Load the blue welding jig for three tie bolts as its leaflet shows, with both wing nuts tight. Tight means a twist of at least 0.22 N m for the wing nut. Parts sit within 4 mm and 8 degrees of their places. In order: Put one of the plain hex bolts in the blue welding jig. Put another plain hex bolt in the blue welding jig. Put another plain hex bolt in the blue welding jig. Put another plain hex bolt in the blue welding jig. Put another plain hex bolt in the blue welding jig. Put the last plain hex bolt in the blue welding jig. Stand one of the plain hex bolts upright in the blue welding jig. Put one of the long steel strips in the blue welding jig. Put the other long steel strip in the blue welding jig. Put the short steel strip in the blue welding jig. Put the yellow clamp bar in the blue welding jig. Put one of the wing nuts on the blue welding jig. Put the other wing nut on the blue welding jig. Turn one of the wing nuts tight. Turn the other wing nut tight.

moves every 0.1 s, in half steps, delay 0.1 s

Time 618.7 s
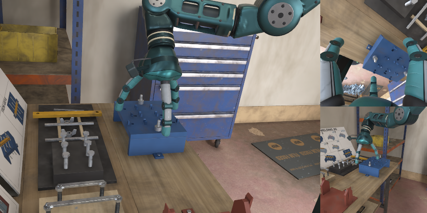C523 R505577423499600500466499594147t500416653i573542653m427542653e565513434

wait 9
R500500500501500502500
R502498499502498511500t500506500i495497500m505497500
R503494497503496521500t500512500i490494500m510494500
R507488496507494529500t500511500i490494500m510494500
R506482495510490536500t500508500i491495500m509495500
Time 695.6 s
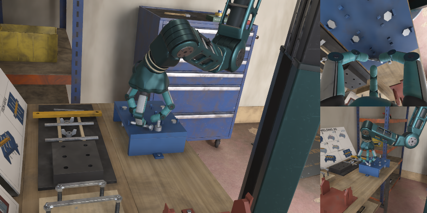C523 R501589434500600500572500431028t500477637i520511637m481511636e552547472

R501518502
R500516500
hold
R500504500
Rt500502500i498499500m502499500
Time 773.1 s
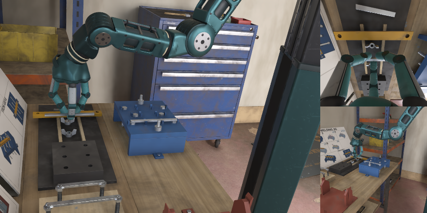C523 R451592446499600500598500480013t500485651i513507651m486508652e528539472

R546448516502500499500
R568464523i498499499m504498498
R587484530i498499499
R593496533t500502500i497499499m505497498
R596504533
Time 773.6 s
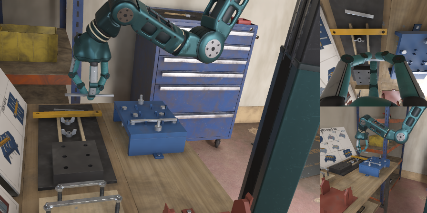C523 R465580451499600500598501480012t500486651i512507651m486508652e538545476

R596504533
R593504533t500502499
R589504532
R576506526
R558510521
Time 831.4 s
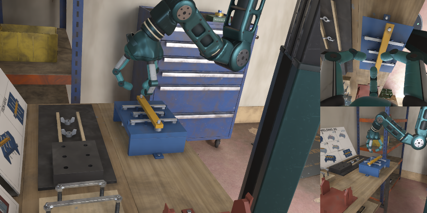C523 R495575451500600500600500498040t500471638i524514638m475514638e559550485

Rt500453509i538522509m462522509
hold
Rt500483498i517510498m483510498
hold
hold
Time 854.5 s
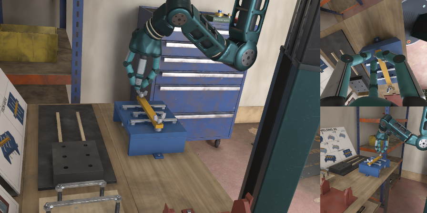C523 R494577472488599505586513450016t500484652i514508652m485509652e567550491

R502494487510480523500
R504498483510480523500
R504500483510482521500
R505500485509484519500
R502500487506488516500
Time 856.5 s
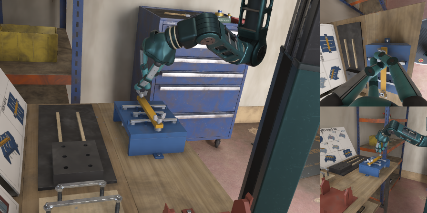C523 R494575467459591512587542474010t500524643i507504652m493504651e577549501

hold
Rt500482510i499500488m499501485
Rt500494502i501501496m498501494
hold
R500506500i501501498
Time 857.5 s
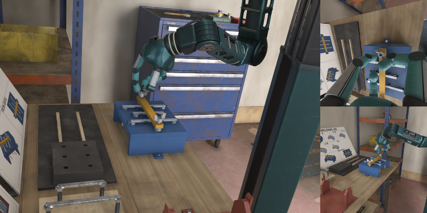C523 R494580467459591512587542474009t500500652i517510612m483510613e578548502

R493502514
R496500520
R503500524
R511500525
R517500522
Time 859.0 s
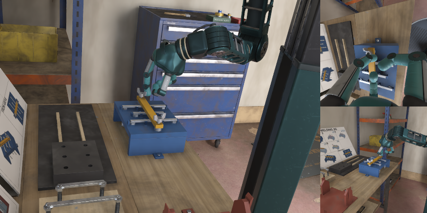C523 R501582468460591512587542474011t500502652i517510612m483510613e580547508

R470500487
R467502499
R471502509
R479502518
R485500526t500496502
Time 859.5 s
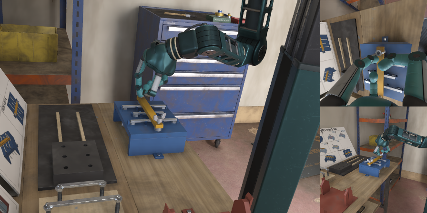C523 R495582466460591512587542474013t500506650i517510612m483510613e577548503

R495500531t500495502
R505502533t500494502
R515502529t500494502
R523500523t500496502
R529500515
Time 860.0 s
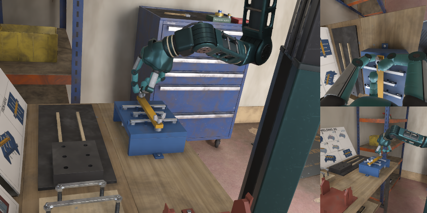C523 R494582473460591512587542474010t500498653i517510612m483510613e582547504

R531500502
R527500492t500503499
R522500483t500505498
R516500476t500506497
R506500471t500507496
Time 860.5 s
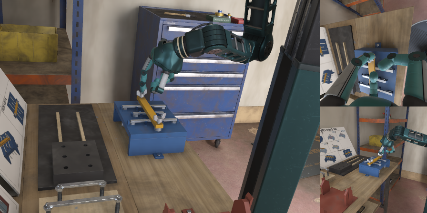C523 R501582473460591512587542474013t500494655i517510612m483510613e584546510

R498500470t500508496
R488500468t500506497
R479500473
R473502484
R470502497t500498501
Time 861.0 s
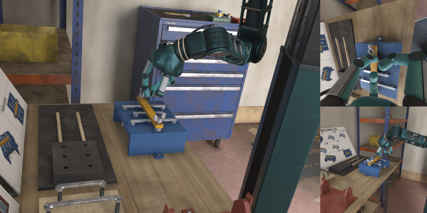C523 R500582466460591512587542474012t500505650i517510612m483510613e578548506

R470500505t500496502
R473500515t500495503
R480502523t500494503
R491502529t500493504
R501500531t500494504
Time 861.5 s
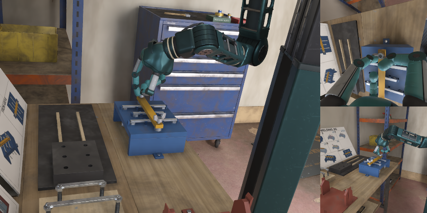C523 R493582468460591512587542475011t500504650i517510612m483510613e578548502

R511500530t500495503
R520500525
R526502517
R529500506t500502499
R529500496t500504498
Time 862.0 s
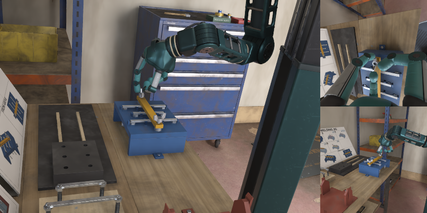C523 R496582474460591512587542474012t500495655i517510612m483510613e584547506

R525500486
R518500479t500506497
R512500474t500507496
R503500470t500507496
R494500468t500506497
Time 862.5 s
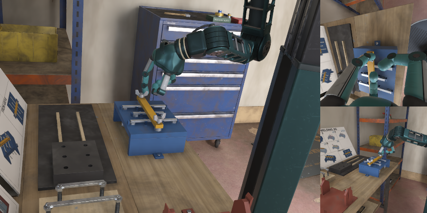C523 R502582471460591512587542474011t500497654i517510612m483510613e582546510

R482500470t500504498
R473500478
R470500489t500499501
R470500502t500497502
R476500505t500496503
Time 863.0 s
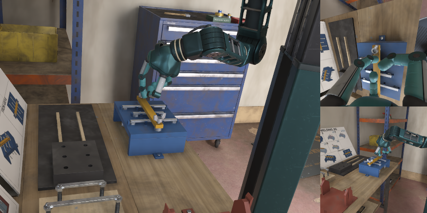C523 R498582466460591512587542474013t500506649i517510612m483510613e578548504

Rt500495503
Rt500494503
Rt500494503
Rt500493503
R495502507t500493503
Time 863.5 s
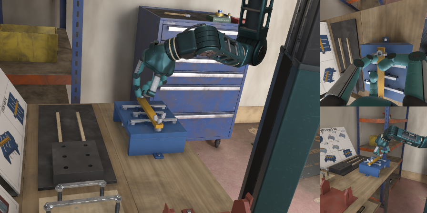C523 R495582466460591512587542474011t500503651i517510612m483510613e577549503

R489502515
R488502523
R495500528
R504500529
R512500526t500499501
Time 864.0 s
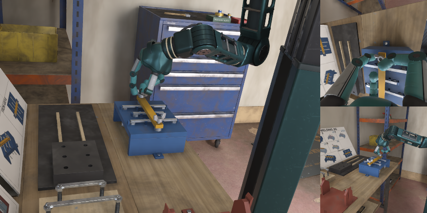C523 R493582470460591512587542474011t500497653i517510612m483510613e580548503

R520500520t500501500
R527500513
R530500503t500504498
R527500495t500505498
R524500485t500506497
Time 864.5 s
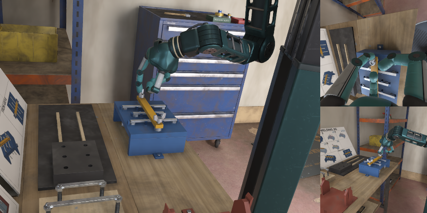C523 R498582474460591512587542474013t500494655i517510612m483510613e585546508

R517500477t500507497
R509500471t500508496
R499500469t500508496
R489500470
R480500475
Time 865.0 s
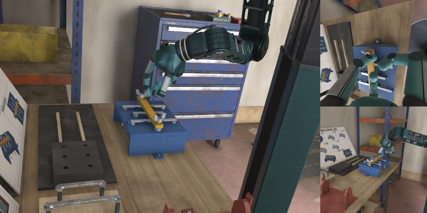C523 R502583469460591512587542474010t500502652i517510612m483510613e580547509

R474500483
R469500492t500498501
R470500505
R472502514t500496502
R480502520t500495503
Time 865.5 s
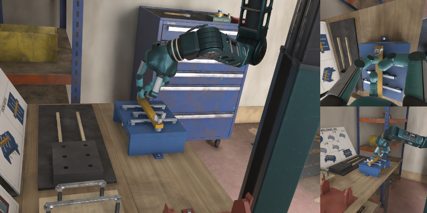C523 R496582466460591512587542474013t500507649i517510612m483510613e577548503

R490502525t500494503
R500500527t500493504
R507500526t500492504
R508500522
R509502519t500496502
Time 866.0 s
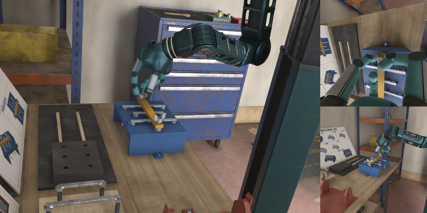C523 R493582471460591511587542474009t500500653i517510612m483510613e581548503

R509502516
hold
Rt500502499
Rt500503498
Rt500504498
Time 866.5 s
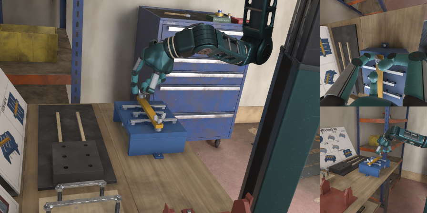C523 R494582472459591511587542475012t500495655i517510612m483510613e582547504

R505502509t500505498
R500502503t500505497
R498494501t500506497
R501482502
R508470493
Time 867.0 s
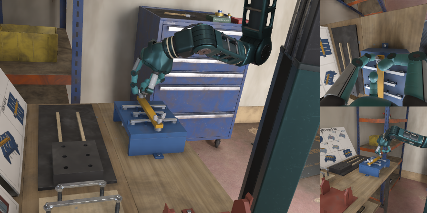C523 R493582472460591512587542475010t500498653i517510612m483510613e581548503

R513462478t500505497
R523468453t500502499
R533484426t500499501
R539496408t500497501
R541498401t500498501
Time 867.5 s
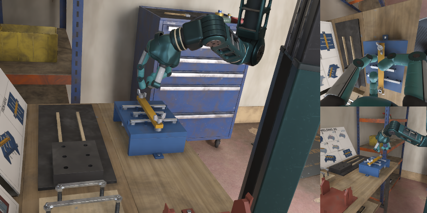C523 R498575462459591512587542474010t500502652i517510612m483510613e574549502

R541498404
R540498409
R532502430
R518508457
R508510479
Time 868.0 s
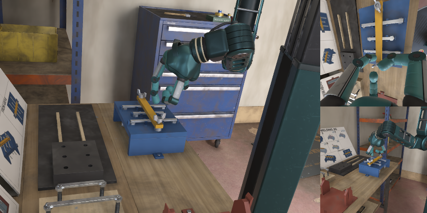C523 R508574438459590512587543475009t500500652i517510612m483510613e565550487

hold
hold
hold
R500508500
R500518500
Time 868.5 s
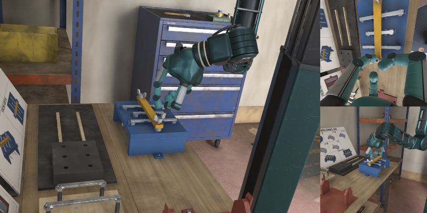C523 R509576435460591512587542474009t500500652i517510612m483510613e564550485

R500526500
R500526500
R506518500
R511506501
R517500501
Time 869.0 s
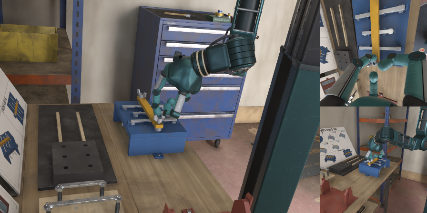C523 R510581435460591512587542474009t500500652i517510612m483510613e565550486

R521500497
R522500489
R520500480
R512500474
R502500469t500504498
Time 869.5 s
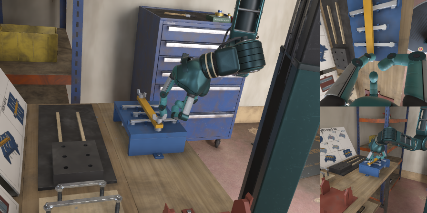C523 R514581434460591512587542474011t500497654i517510612m483510613e565550486

R492500470
R485500473t500504498
R477500480
R470500489t500499500
R469500501t500497501
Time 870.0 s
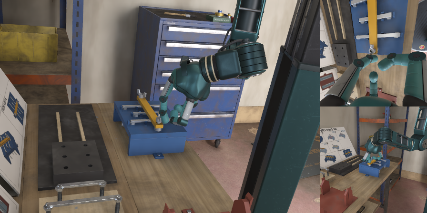C523 R513581427460591512587542474012t500504650i517510612m483510613e564549479

R472500511t500495502
R477502520t500495503
R484502527t500494503
R495502531t500495503
R505500533t500495503
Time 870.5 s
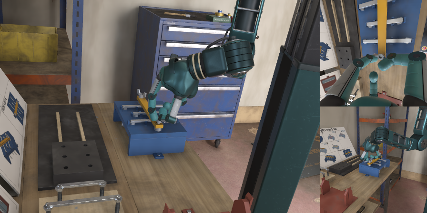C523 R506581430460591512587542475010t500502651i517510612m483510613e563550481

R515500529
R523500523
R526500512
R530500501t500502499
R528502489t500504498
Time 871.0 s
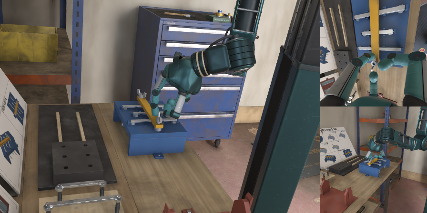C523 R510581436460591512587542474012t500495655i517510612m483510613e565550487

R524500482t500506498
R516500476t500506497
R508500472t500507497
R496500469t500506497
R488500471t500505497
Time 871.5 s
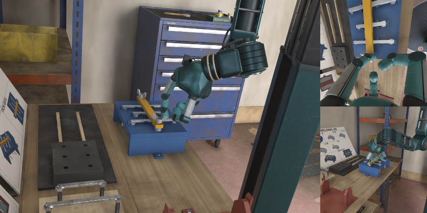C523 R515582432460591512587542474010t500499654i517510612m483510613e565550484

R479500476
R473500484
R469500495t500498501
R471502507t500496502
R475502517t500495503
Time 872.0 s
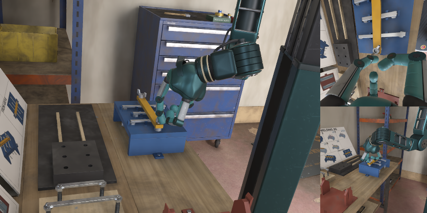C523 R510582427460591512587542474013t500506649i517510612m483510613e563549478

R481500524t500494504
R491500529t500493504
R501502531t500493503
R511502530
R518500527t500497501
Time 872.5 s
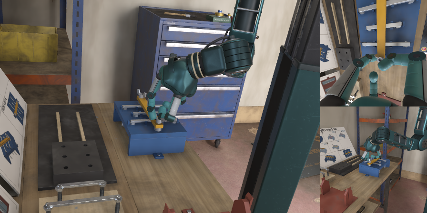C523 R506582432460591512587542474009t500499653i517510612m483510613e564550483

R524500516
R529500506t500501500
R529500496
R526500488500500500500t500504499
R518500479t500505498
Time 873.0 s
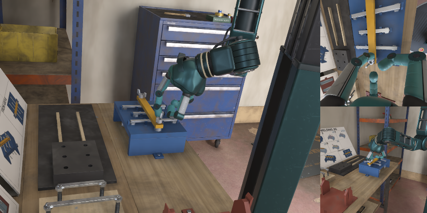C523 R512582435460591512587542474013t500493656i517510612m483510613e565550487

R512500474t500507497
R502500469t500508496
R493500464t500508496
R482502470t500505497
R474502480
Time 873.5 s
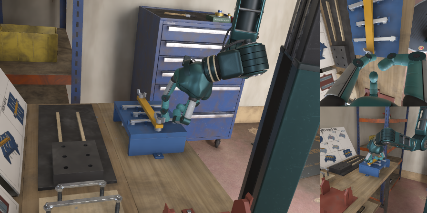C523 R515582429460591512587542474010t500501652i517510612m483510613e564550481

R471500491
R470500502t500497502
R474500512
R477502520t500495503
R485502526t500494503
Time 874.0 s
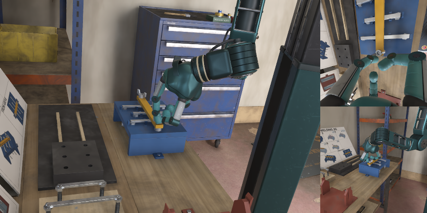C523 R508582428460591512587542474013t500505650i517510612m483510613e563549479

R495502531t500493503
R505500533t500494503
R512500529
R511500519
hold
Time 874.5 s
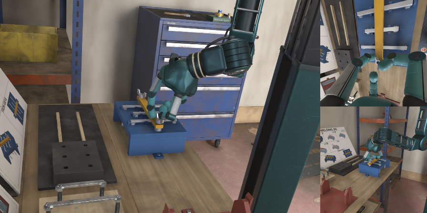C523 R507582434460591511587542474011t500497654i517510612m483510613e564550485

Rt500502499
Rt500503499
R503500500t500504498
R513500502t500505498
R522500504t500506497
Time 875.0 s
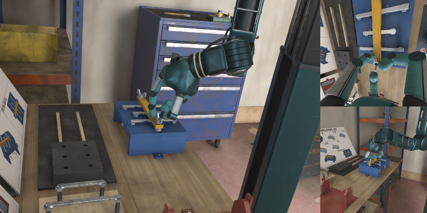C523 R508582435460591512587542474012t500496655i517510612m483510613e565550486

R528500499
R527500492t500506497
R522500483
R517500477t500506497
R508500472
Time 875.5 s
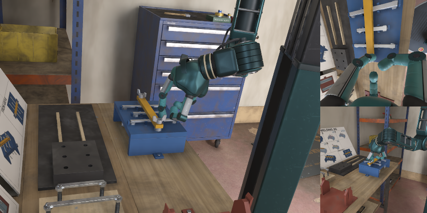C523 R514582434459591512587542475010t500499653i517510612m483510613e565550486

R499500469t500504497
R489500472
R480500477
R474500485t500498501
R472500495
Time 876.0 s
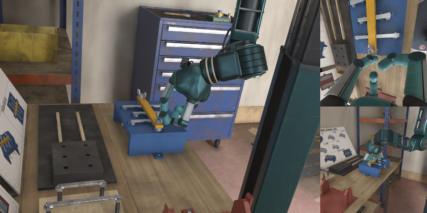C523 R513582427460591512587542474013t500505649i517510612m483510613e564550480

R471500507t500496503
R473502515t500495503
R481502524t500494504
R488502529t500492504
R498502531t500493504
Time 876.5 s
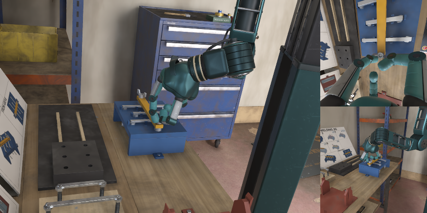C523 R507582429460591511587542475012t500504650i517510612m483510613e563550480

R508500530
R520500525
R526500517
R528500510t500502499
R528500502t500503498
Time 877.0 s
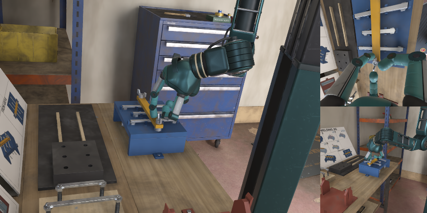C523 R509582435459591511587542474012t500495655i517510612m483510613e565550487

R524500495t500504498
R519500489t500506497
R514500485t500507496
R509500486t500508496
Rt500509495
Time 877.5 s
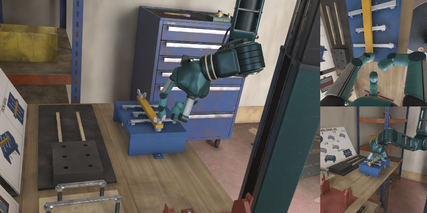C523 R514583434459591512587542474013t500494656i517510612m483510613e565550487

Rt500510495
Rt500511494
Rt500512494
Rt500513493
R499500498t500513492
